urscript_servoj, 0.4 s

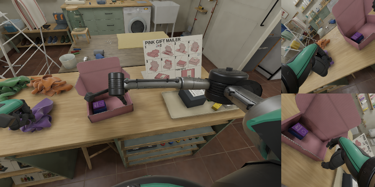R joints 65 33 -81 110 26 -92 70, 474 -71 138, 4 -22 -97, 100 0 4, 59, tips 14 10 124, 24 84 126, 7 84 126, -10 40 66, -21 39 60. L joints 46 90 -58 134 46 -47 53, 420 270 195, 14 -3 -99, -98 15 -14, 0, tips 21 -44 80, 17 -47 124, 6 -44 75, -10 -40 66, -23 -39 60. Torso joints 366. Base. Head -19 46. Camera 88 -26 573, 64 -23 -73, -32 -95 1
servoj([1.1374, 0.5729, -1.4209, 1.9275, 0.4603, -1.6049, 1.2191]) # right
rq_move(98) # right
set_thumb([0.014, 0.010, 0.124]) # right
set_index([0.024, 0.084, 0.126]) # right
set_middle([0.007, 0.084, 0.126]) # right
set_ring([-0.010, 0.040, 0.066]) # right
set_little([-0.021, 0.039, 0.060]) # right
servoj([0.7989, 1.5787, -1.0102, 2.3460, 0.8050, -0.8120, 0.9175]) # left
rq_move(255) # left
set_thumb([0.021, -0.044, 0.080]) # left
set_index([0.017, -0.047, 0.124]) # left
set_middle([0.006, -0.044, 0.075]) # left
set_ring([-0.010, -0.040, 0.066]) # left
set_little([-0.023, -0.039, 0.060]) # left
set_torso([0.366])
set_base([0.000, 0.000, 0.0000])
set_head([-0.3284, 0.7980])

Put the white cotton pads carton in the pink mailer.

servoj([1.0858, 0.9268, -1.3644, 2.1047, 0.5017, -1.4565, 1.1276]) # right
rq_move(97) # right
set_thumb([0.014, 0.009, 0.124]) # right
servoj([0.7998, 1.5797, -1.0093, 2.3471, 0.8059, -0.8138, 0.9171]) # left
set_index([0.017, -0.048, 0.125]) # left
set_ring([-0.010, -0.040, 0.067]) # left
set_base([0.000, 0.000, -0.0001])
set_head([-0.3271, 0.7980])
